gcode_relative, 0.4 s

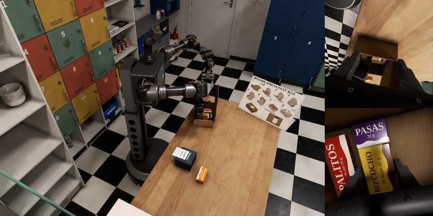R 475 16 26, 28 0 -96, 1 -100 0, 59. L 487 249 145, 0 -58 -81, 100 1 0, 70. Base. Camera 474 -1444 1305, -18 75 -64, 98 20 -3

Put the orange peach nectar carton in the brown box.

T1 G91 G1 X-8.0 Y-10.1 Z62.8 A0.0 B0.8 C-2.7 S61.6
